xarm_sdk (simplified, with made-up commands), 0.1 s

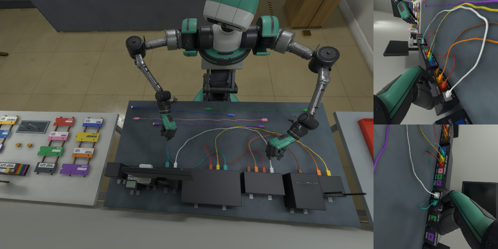R 609 -318 97, 53 -45 -71, 62 78 -3, 14, tips 15 26 124, 16 67 126, 6 43 74, -10 40 66, -22 39 59. L 696 239 98, 69 4 -73, -2 100 4, 14, tips 15 -27 125, 15 -67 125, 6 -43 74, -10 -41 66, -21 -39 59. Base. Camera 912 -106 939, -41 -11 -91, -7 99 -8
right.set_servo_cartesian([609.2, -318.0, 96.8, -177.5, 44.4, 143.2])
right.set_gripper_position(123)
right.move_thumb(15.3, 26.4, 124.1)
right.move_index(15.6, 67.4, 125.6)
right.move_middle(6.0, 43.4, 73.9)
right.move_ring(-9.8, 40.4, 65.7)
right.move_little(-21.5, 39.4, 59.3)
left.set_servo_cartesian([695.9, 238.5, 98.2, 176.7, 43.3, 178.7])
left.set_gripper_position(122)
left.move_thumb(14.7, -26.6, 124.8)
left.move_index(14.7, -67.5, 125.4)
left.move_middle(6.2, -43.3, 74.0)
left.move_ring(-9.8, -40.5, 66.2)
left.move_little(-21.5, -39.2, 59.2)
base.move(0.0, 0.0, 0.0)

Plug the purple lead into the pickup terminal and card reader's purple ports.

right.set_servo_cartesian([586.8, -333.7, 94.5, -178.0, 44.7, 132.9])
right.move_thumb(15.3, 26.2, 124.9)
right.move_index(15.5, 67.3, 125.6)
right.move_ring(-9.8, 40.4, 65.8)
right.move_little(-21.3, 39.5, 59.3)
left.set_servo_cartesian([695.9, 238.7, 98.2, 176.7, 43.3, 178.7])
left.set_gripper_position(126)
left.move_thumb(14.5, -26.4, 124.8)
left.move_index(14.3, -67.4, 125.2)
left.move_middle(6.6, -43.7, 73.8)
left.move_ring(-9.9, -40.5, 65.5)
left.move_little(-21.3, -39.3, 59.3)
